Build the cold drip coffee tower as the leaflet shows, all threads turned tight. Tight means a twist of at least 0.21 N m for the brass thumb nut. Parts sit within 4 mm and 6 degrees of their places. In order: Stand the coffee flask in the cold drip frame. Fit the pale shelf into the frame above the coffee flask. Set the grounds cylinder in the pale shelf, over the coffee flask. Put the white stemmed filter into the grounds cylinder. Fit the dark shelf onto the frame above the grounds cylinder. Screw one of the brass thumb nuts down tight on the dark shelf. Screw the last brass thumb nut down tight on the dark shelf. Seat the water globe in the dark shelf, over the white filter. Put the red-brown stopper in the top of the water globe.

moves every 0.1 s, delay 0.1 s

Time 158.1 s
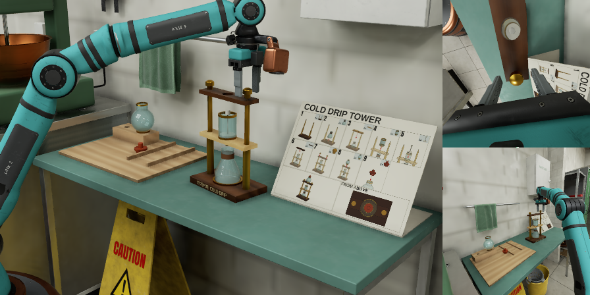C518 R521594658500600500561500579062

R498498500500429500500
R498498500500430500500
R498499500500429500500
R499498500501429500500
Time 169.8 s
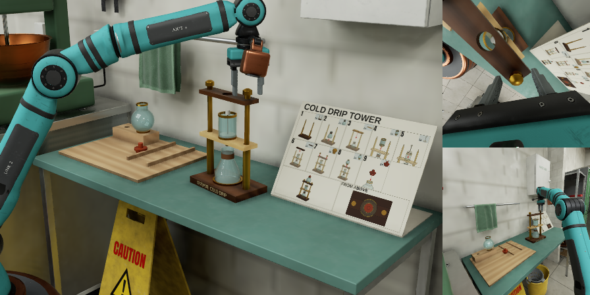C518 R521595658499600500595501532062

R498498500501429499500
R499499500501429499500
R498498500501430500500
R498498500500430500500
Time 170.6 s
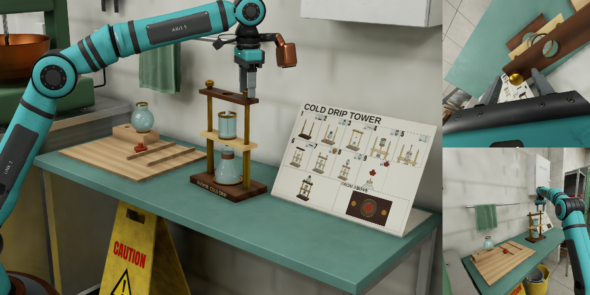C518 R521595658500600500462500593062

R498498500500429500500
R498498500501429500500
R498498500501429500500
R498498500500430500500
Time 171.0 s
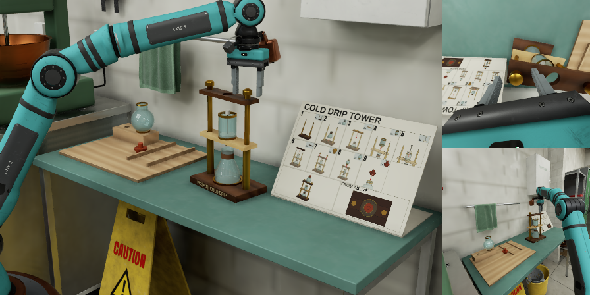C518 R521595658500600500407500536062

R499499500500430500500
R498498501500430500500
R498498501500429500500
R498498500500433500460
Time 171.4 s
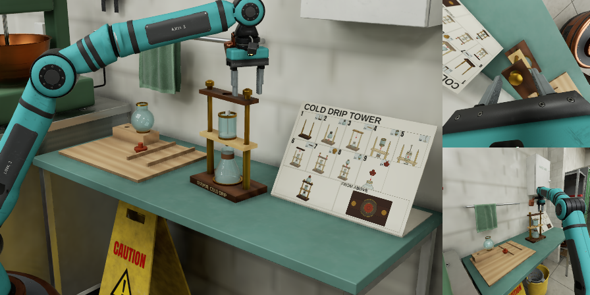C518 R521595658500600500410500457062

R498498500500452500460
R499499500500474500460
R499499500500491500465
hold
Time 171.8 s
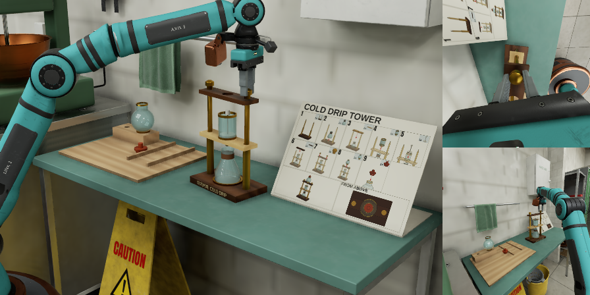C518 R521595658500600500451501413026

hold
R498499500500504500500
R498499500500523500500
R498499500500545500500
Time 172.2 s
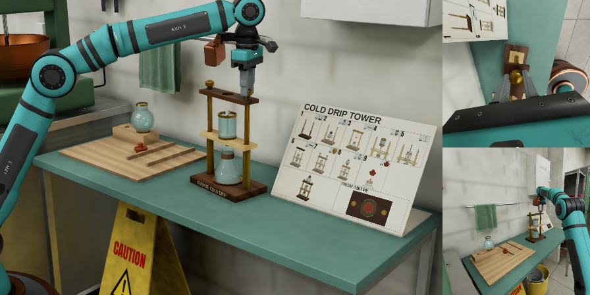C518 R521595658500600500452501412026

R498499500500563500500
R498499500500570500500
R498499500500572501500
R498499500500572501500
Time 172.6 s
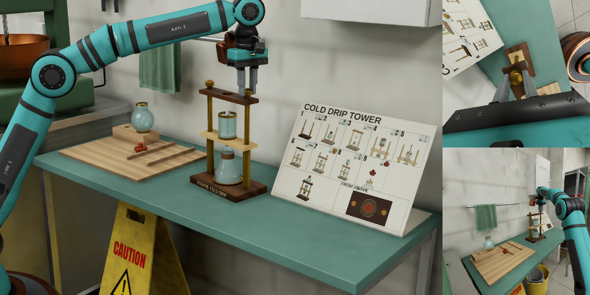C518 R521595658501600500412501453026

R497499500500571501500
R497499500500571500500
R497499500500571500500
R497499501500572501500
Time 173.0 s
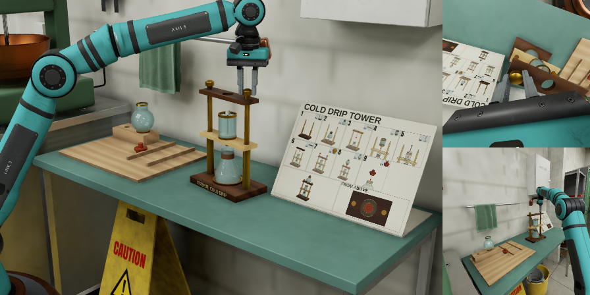C518 R521595658500600500405500532026

R497499501500572501500
R497499501500572501500
R497499501500571501500
R497499501500571501500
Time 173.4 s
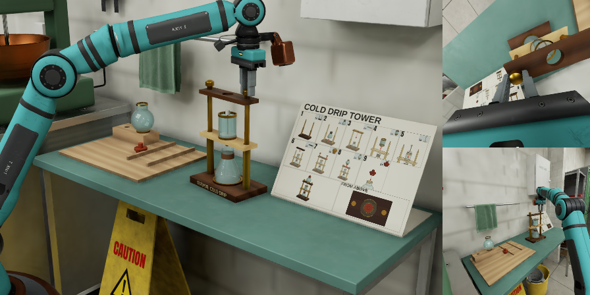C518 R521595658500600500459500591026

R497499501500572500500
R497499501500572500500
R497499501500572500500
R498499501501571500500
